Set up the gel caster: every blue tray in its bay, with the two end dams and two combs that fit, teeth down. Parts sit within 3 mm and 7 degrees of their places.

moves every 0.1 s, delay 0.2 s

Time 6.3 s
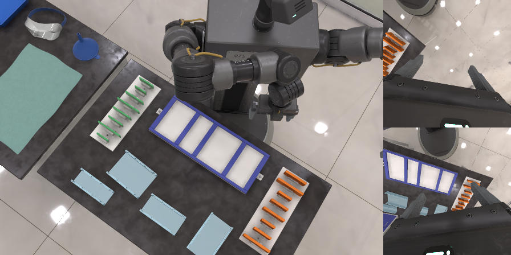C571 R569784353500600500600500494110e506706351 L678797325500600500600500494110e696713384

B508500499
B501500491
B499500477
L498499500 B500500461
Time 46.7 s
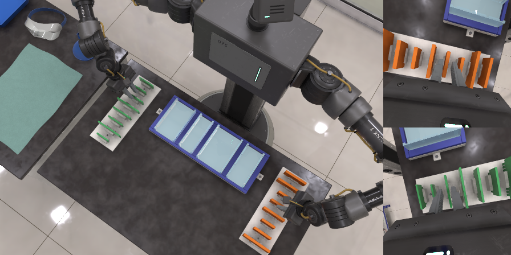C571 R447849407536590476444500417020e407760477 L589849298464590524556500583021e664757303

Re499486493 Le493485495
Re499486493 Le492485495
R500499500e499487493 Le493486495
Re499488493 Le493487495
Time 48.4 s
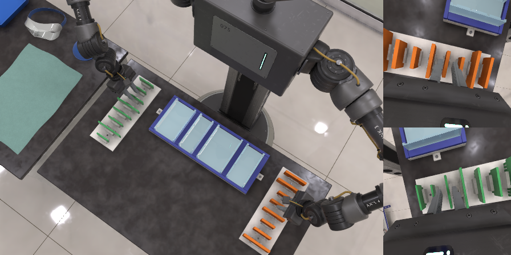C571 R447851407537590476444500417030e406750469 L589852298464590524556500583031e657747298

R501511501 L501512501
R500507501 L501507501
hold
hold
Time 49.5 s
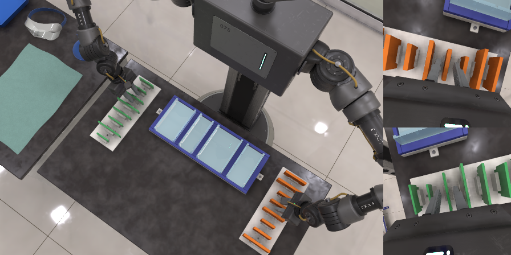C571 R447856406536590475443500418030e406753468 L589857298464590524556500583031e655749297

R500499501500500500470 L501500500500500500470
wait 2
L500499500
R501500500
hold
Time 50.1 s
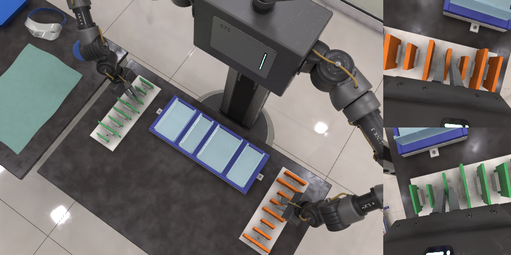C571 R447856407536590475443500418005e406752468 L589857298464590524556500583009e655749297

R501496500 L500495500
R500489500 L500488500
R501480500 L500478502
R503473499 L498470505
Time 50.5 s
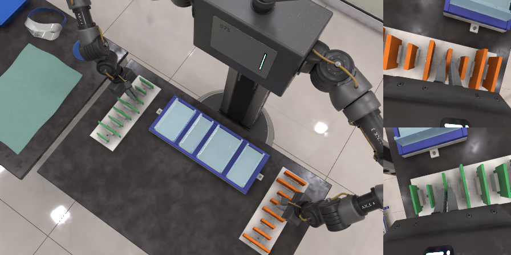C571 R447854406536590475443500418005e406752469 L589855298464590524556500583009e656748298

R510470496502499498500e498487498 L495468513502500499500
R520473492505499496500e495488484 L490473525504501498500
R532479485507499494500 L484481536506501498500
R541489481509500492500 L480490544508501498500e485499490
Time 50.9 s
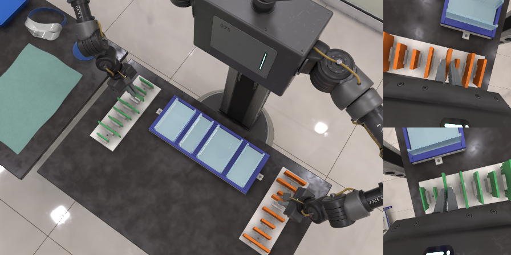C571 R451843405539589477444503417005e405747469 L588843303465590526556498583009e660744299

R547495478510500491500 L478496551509500497500
R549498478510500491500 L477498553509500497500
R550499478510499491500 L478499555509500497500
R550499478510499490500 L478499555509501497500
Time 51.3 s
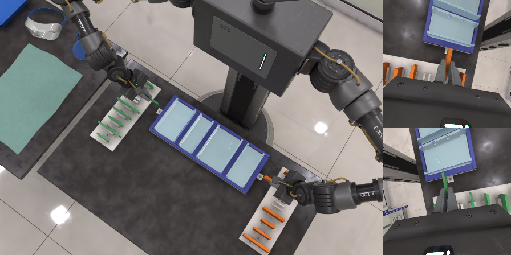C571 R469840397548587489445520419005e404749448 L579841322469588536556486582009e653745295

R548501479510500491500e511514444 L478500553508501498500
R543505480508500492500e513514451 L479503549508500498500
R533511486506500494500 L484508538507500498500
R519515492503500496500 L491514523
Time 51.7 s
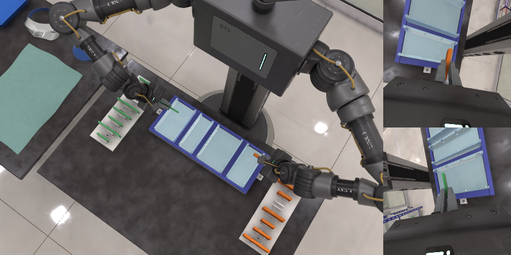C571 R488841389558581501449537422005e408755426 L570841343473584546556475579009e639752289

R507513497501500498500 L497514509
R501507500 Le496502499
L500501501500500500500
hold
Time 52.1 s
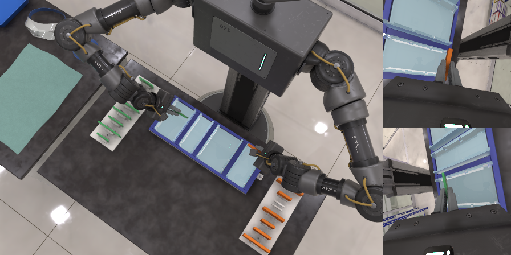C571 R493846386562579503451542423005e410760421 L568846349474583549556472578009e633757288

L500500500
hold
hold
R500507500 L501503500
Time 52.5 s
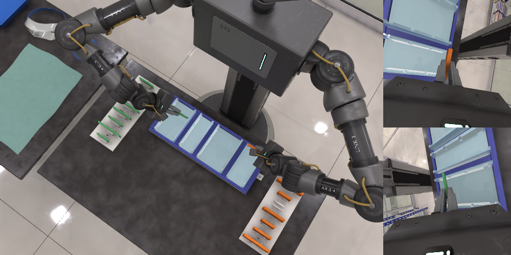C571 R493846386561579503451541423005e410760421 L568846349474583549556472578009e633756288

R501513499 L500506500
R501513500 L500506499
R500507500 L500504499
R498503501500501501500 L502501499
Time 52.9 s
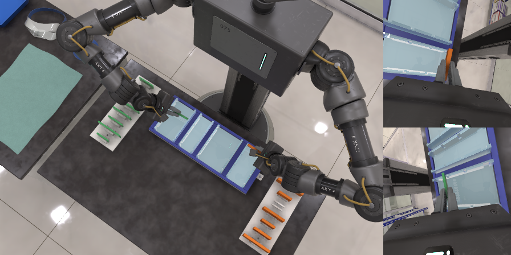C571 R493850386561579503451542423005e411762420 L568847349474583549556472578009e632757288

R497501502501500501500 L503500499499500499500
R498501502502500503500 L502501499497500496500
R499501500502500505500 L500502499496500494500
R500502499496500508500 L498502498497500495500
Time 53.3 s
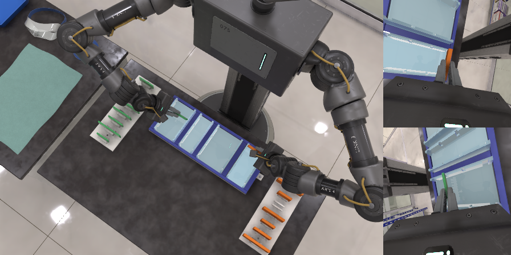C571 R492850387560580504450541424005e411762420 L568848348475584548555472578009e632757288

R499501498489500510500 L497502496497500498500
R501501500484500512500 L499502499492500504500
R502502500483500512500 L501505502486500509500
R503506501483500512500 L501513504483500512500
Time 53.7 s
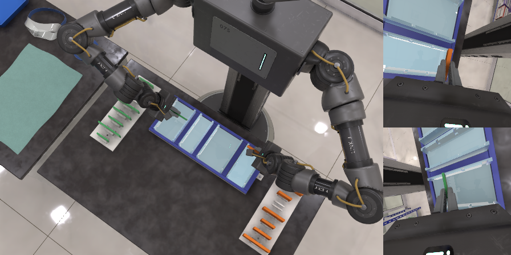C571 R492851387549587494446525420005e411763421 L568849348477587543555475580009e628758287

R503508502484500510500 L502518504485500511500
R502506502490500507500 L502514502490499507500
hold
hold
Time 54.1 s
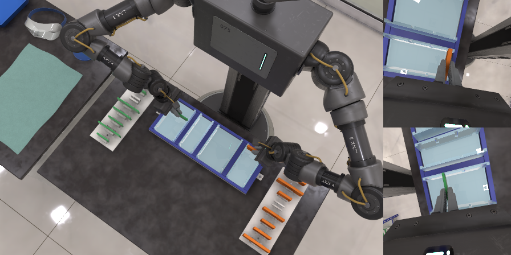C571 R493853387537590476444501417005e412769426 L569854350465590525556499583009e636766292

L500501500
hold
R500501500500500500525 L500501500500500500521
hold
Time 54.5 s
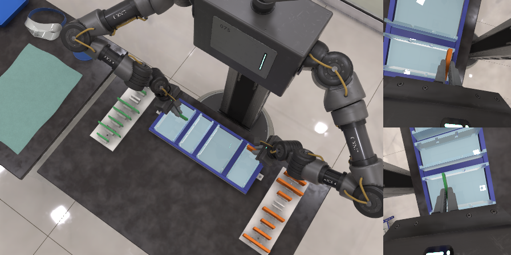C571 R493853387536590475444500417005e412769426 L569854350464590524556500583009e637767292

hold
hold
hold
hold
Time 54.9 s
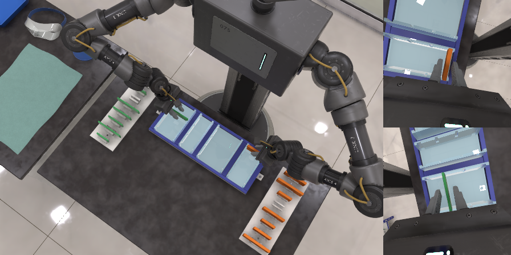C571 R493853387536590475444500417030e412769426 L569854350464590524556500583030e637767292

R500496500 L500495500
R500490500 L500486500
R499483500e496484494 L500477496
R497476500 L500471488
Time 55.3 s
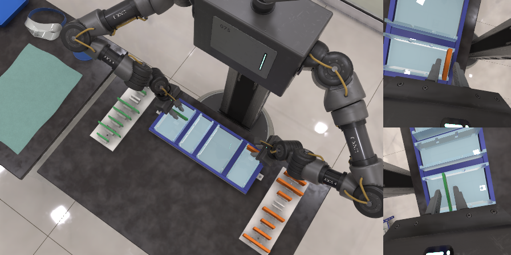C571 R493852387536590475444500417030e411768426 L569852350464590524556500583030e637765292

R487476501 L501476474
R473483501 L502488457e517469500
R460492502 L502497445
R454498502 L501501440
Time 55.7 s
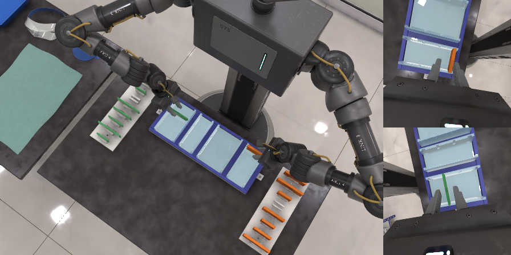C571 R488843388536590475444500417030e408759428 L569843340464590524556500583030e642754291

R451501502 L502502439
R450502501 L502502439
R450503501e496485531 L502502439
R451503501 L503502439
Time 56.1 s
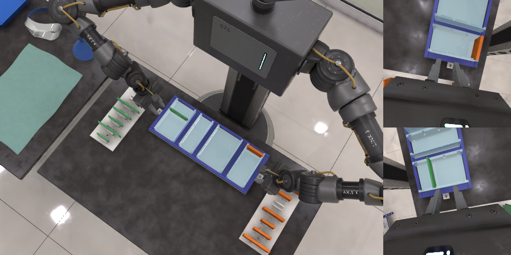C571 R469843388537590475444500417030e404753445 L570844316464590525556500583030e647748292

R451502502 L502502440
R451502502 L502502440e486494493
R453503502 L501502441e481495491
R457505502501500501500 L502503442
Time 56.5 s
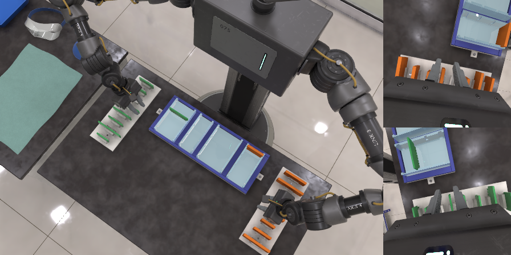C571 R450844389537590475444500417030e404748455 L571845292464590525556500583030e644746291

R466508502 L502507452
R480511500 L502512469
R492511500 L501513485
R498506500
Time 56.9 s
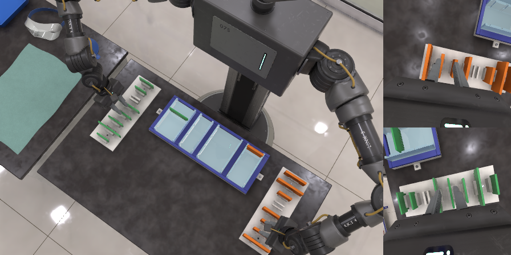C571 R436847389536590476444500417030e404748456 L572847273464590525556500583030e636746288

hold
hold
hold
R500505500 L500505500
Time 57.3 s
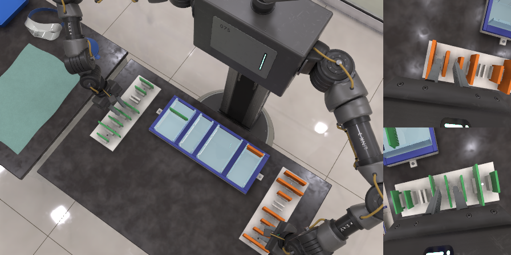C571 R435848389536590476444500417030e404748456 L572849272464590524556500583030e635747287

R500510500 L500510499
R500513500 L500514500
R500513500 L500514500
R500513500 L500513500
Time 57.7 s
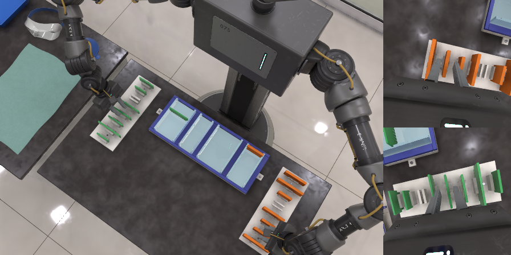C571 R435852389536590476444500417030e404750455 L572852272464590524556500583030e634749287

R500513500 L500512500
R500508500 L500508501
hold
hold
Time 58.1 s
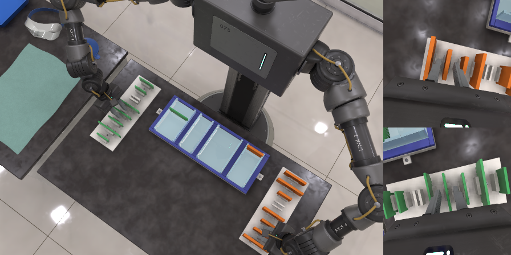C571 R435856389536590476444500417030e404753453 L572857272464590524556500583030e632752287

hold
R500500500499500500470 L500500500500500500470
hold
hold
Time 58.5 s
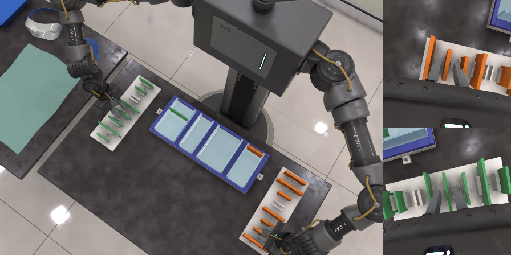C571 R435856389536590475444500417026e404753453 L572857272464590524556500583030e632752287

hold
hold
hold
R500495500 L501495500
R500488500 L501488500
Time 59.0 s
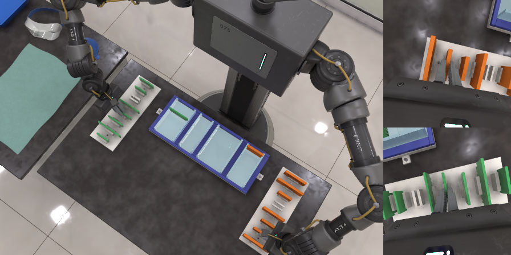C571 R435857389536590475444499417005e404753454 L571857272464590524556500583009e632752287

R502479500 L500478501
R504472500501500499500 L498471504
R512469498503500498500e498483500 L495469512502500499500
R524473494505500496500e498486489 L489472523504501499500
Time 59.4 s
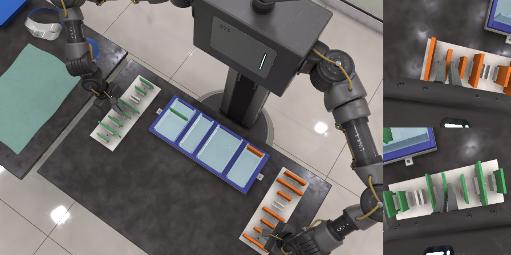C571 R436851389536590475444499417005e404749456 L571851272464590524556500583009e635748287

R537482490507499494500e499494476 L484480535506501498500
R546490488509499492500e500501465 L479489544508500497500
R552496487510499491500e502506457 L477496549509500497500
R553499486510500491500e504508457 L477499551509500497500
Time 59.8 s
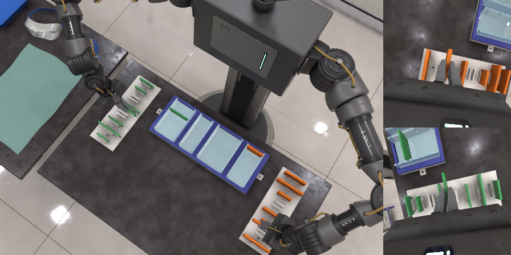C571 R446841387541589482444509417005e403746448 L567841282466589529556495582009e635744287

R555498486510500491500 L476498552509501497500
R554499487510500491500 L476498553509501497500e478505495
R552501488509499491500 L477500551509500498500
R548505488508499492500 L478504548508500498500
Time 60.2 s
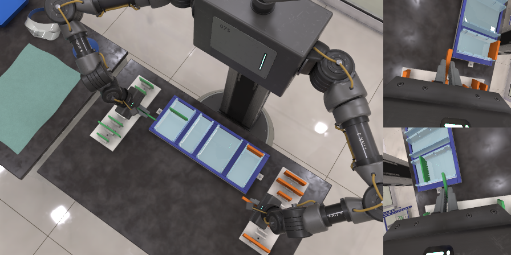C571 R468841381552585494447527420005e406750430 L557841303470587540556482581009e628746285

R537511491506500494500 L483509536506500498500
R521515494504500496500 L490514521
R507514498 L496513508502500500500
hold
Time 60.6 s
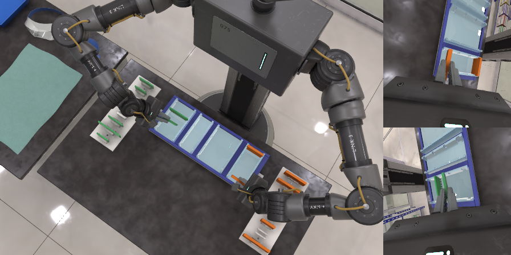C571 R485844377560580504451541423005e411757417 L549843319473583548556473578009e620752284

L500502501500500500500
hold
hold
R500507499 L500502500
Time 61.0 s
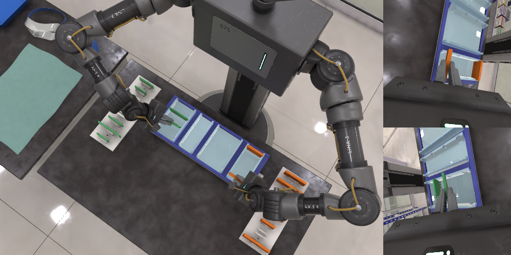C571 R486846377561579504451542423005e412759417 L549846321473583549555472578009e620753284

R501513499 L500505500
R501512500 L500506500
R500507500500501501500 L501504499
R498502501 L502501499
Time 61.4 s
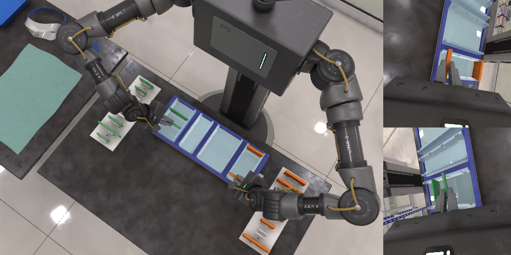C571 R486850377561579504451542423005e412761416 L549847321473583549556472578009e619754285

R497501503 L504500498499500499500
R498501502502500503500 L502501499497500496500
R499502500502500505500 L500502499496500494500
R500502499496500508500 L498502498497500494500
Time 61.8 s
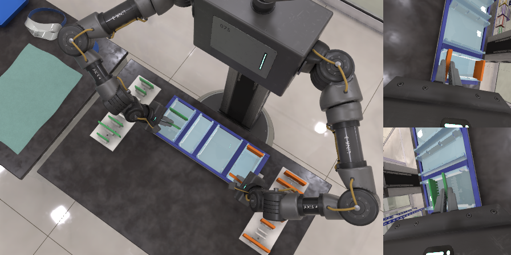C571 R485851377560580504450541424005e412761416 L549848320473583548555472578009e619754285

R499501498489500510500 L498502496497500498500
R500501499484500512500 L499502498492500504500
R501502500483500512500e496502511 L501505502486500509500
R502506501483500512500 L503513504483500511500
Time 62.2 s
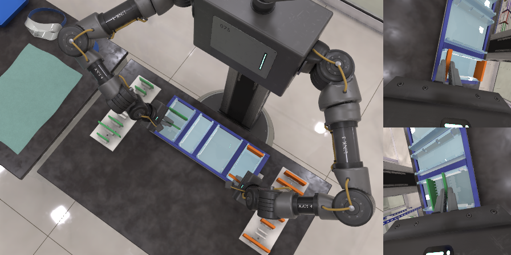C571 R486851377551586497446529421005e412761418 L549849320478586545554473579009e617754284

R503507501484500511500 L503519504484500511500e519515506
R502505501490500507500 L502514503490500507500
R501502501 L501506502
hold
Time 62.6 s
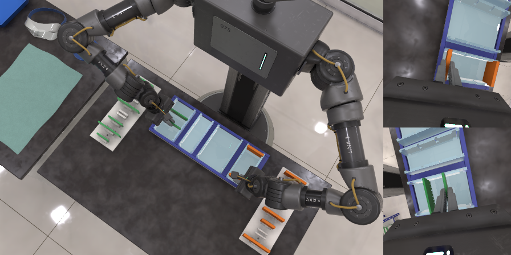C571 R486853377536590477444502417005e411765422 L549854322465590526556498583009e624758286

R500501501500500500500 L500501500500500500500
hold
hold
R500501500500500500525 L500501500500500500521
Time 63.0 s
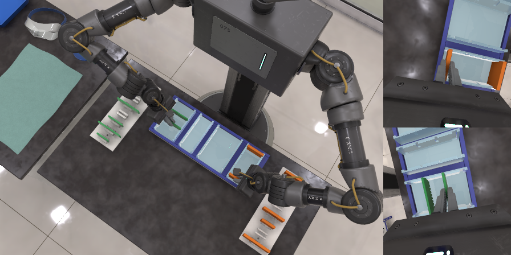C571 R486854377536590475443500418005e411765422 L549854322464590524556500583009e624758286

hold
hold
hold
R500499500
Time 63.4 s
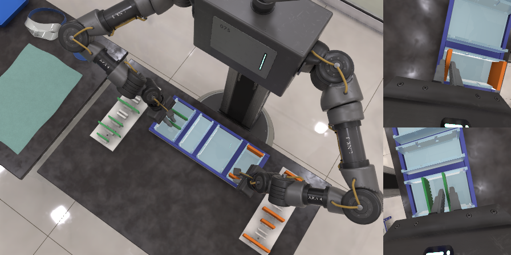C571 R486854378536590475443500418027e411765423 L550854322464590524556501583027e624759286

hold
R500495500 L500495500
R500488500 L500487500
R498479503 L504478500
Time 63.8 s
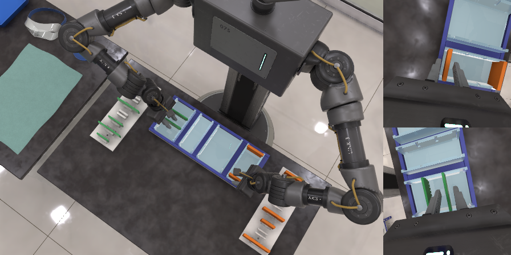C571 R487854378536590475443500418030e411765423 L550854322464590524556500583030e624758286

R494472508 L511472499
R485475518 L525476497
R474487530 L541487495
R466497540e487487562 L554497494
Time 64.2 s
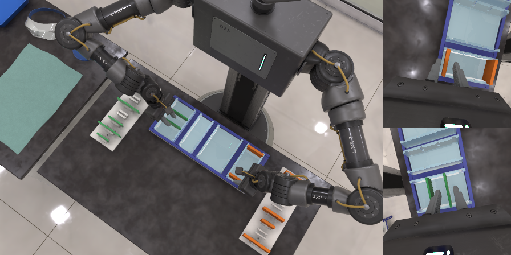C571 R485845379536590475443500418030e408758426 L552845321464590524556501583030e631752287

R463501544e491487569 L558501493
R463502544e496486569 L558503494
R461504544 L559504492
R462504542 L558504492
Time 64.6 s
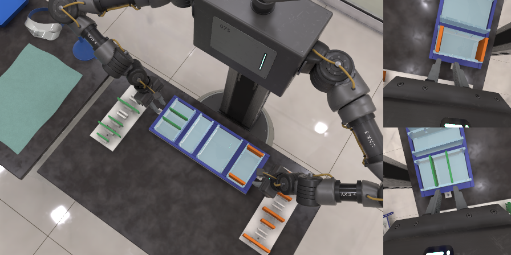C571 R471843395536590475443499418030e404753453 L573844319464590524556501583030e654748296

R464504541 L555504493
R472507534 L545507495
R482512521 L529512496
R490513509 L514513497
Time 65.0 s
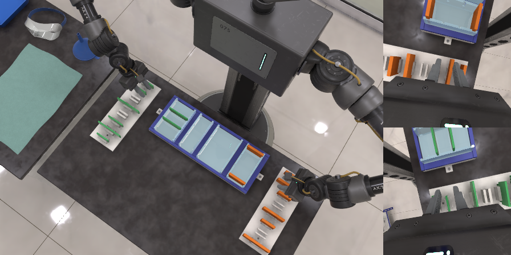C571 R457845411536590475443499418030e407748477 L596845316464590524556501583030e671745309

R495508502
hold
hold
hold
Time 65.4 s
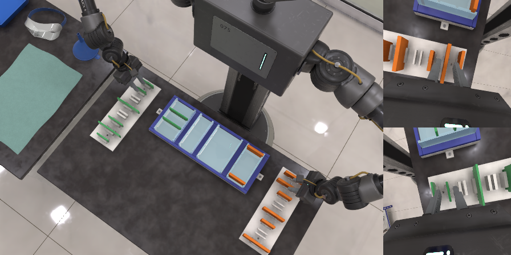C571 R453849415536590475443500417030e408749479 L601849315464590524556500583030e672746310

hold
hold
R499501498 L499501499
hold
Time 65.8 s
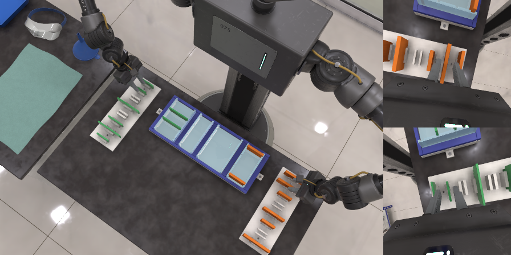C571 R453848416536590475443500418030e408749479 L601849315464590524556501583030e672746310

hold
hold
R501505500 L500505500
R500510500 L500510500
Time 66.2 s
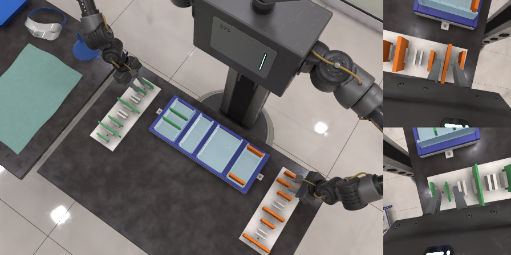C571 R453849415536590475443500418030e408749478 L601849315464590524556500583030e672746310

R500513500 L500513500
R500514500500499500500 L500513500
R500514500 L500513500
R501512501 L501512500
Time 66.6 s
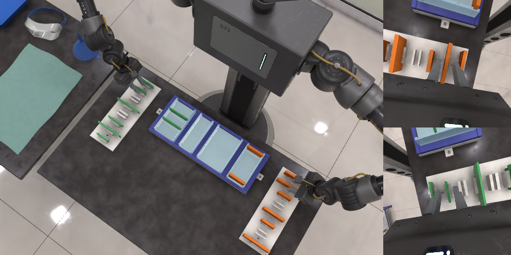C571 R453853415536590475444500417030e408751476 L601853315464590524556500583030e670748308

R500507501 L500508500500500500500
hold
R500500500
hold
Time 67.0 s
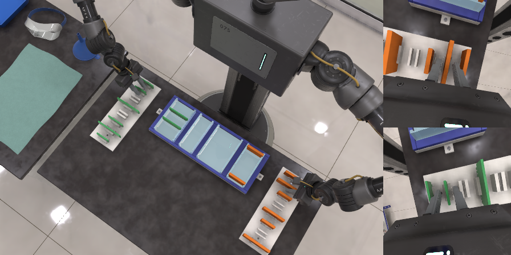C571 R453857415536590475444500417030e407753475 L601857315464590524556500583030e668749307

hold
hold
hold
R500500501
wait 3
R500500500500500500470 L500500500500500500470
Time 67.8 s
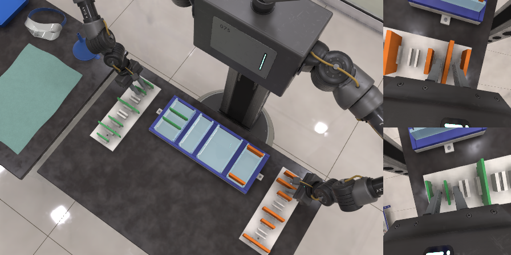C571 R453857415536590475444500417030e408753475 L601857315464590524556500583030e668749307

hold
hold
hold
hold
hold
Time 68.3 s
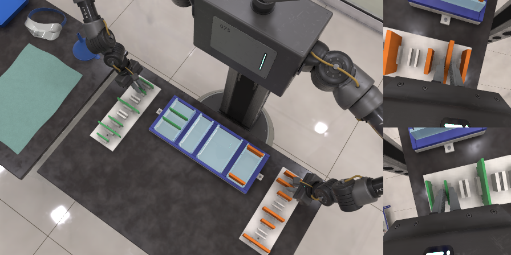C571 R453857415536590475444499417005e408753475 L601857315464590524556500583009e668749307

R500498500 L500498500
R500492500 L500491500
R501483500 L500482500
R502474499501500500500 L498473502
R506470496501500499500 L493469504501500499500
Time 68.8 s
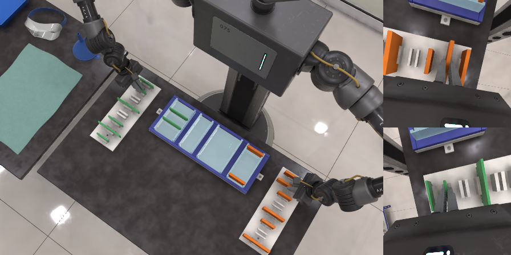C571 R453855415536590475444500417005e408751477 L601855315464590524556500583009e670748308

R515472488502500498500e495489487 L481471509502500499500
R524478479504500496500e491495469 L469477515504500498500
R533486471506499494500e489503451 L458486520505501498500
R539494466507499493500e491509439 L452494524506501498500e455507465
